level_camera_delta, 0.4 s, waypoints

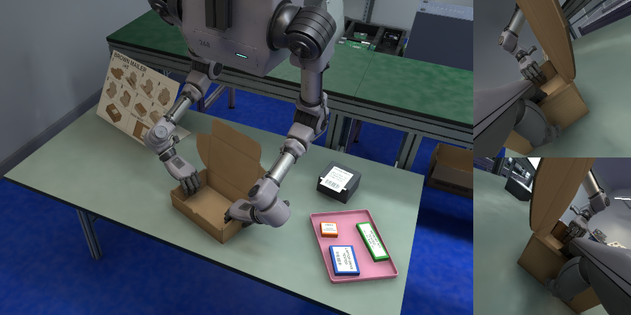R -149 1084 1093, 16 98 -13, 78 -21 -59, 9, tips 15 40 122, 22 65 123, 5 63 125, -12 62 121, -32 65 109. L 30 1084 934, -15 98 13, 72 20 -66, 16, tips 15 -33 123, 22 -63 125, 5 -64 124, -12 -64 121, -32 -64 109. Base. Camera 1112, 1 65 76, 100 -1 0

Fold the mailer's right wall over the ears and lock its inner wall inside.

R499500505479527479491t502522491i499490497m500487494r500498500l500498500 L504501494518483524484t504473488i499514495m500506497r500505499l500503499 B500500500
